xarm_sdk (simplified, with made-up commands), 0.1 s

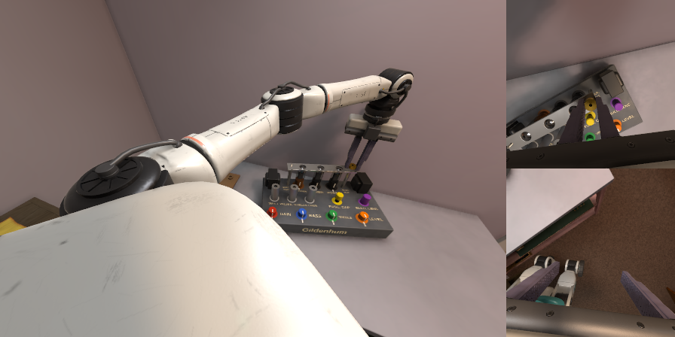R 330 -260 1092, 0 0 -100, 0 -100 0, 128. L 629 315 971, 0 0 -100, 61 -80 0, 22. Base. Head 62 40. Camera 110 75 1337, 36 68 -64, 88 -47 0
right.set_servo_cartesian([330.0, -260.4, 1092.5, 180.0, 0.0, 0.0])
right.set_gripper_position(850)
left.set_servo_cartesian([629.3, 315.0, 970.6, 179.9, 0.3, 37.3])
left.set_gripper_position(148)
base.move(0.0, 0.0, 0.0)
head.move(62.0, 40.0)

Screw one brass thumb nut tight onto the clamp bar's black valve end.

right.set_servo_cartesian([329.9, -260.3, 1092.5, 180.0, 0.0, 0.0])
left.set_servo_cartesian([629.7, 315.8, 971.6, 179.9, 0.0, 12.8])
left.set_gripper_position(2)
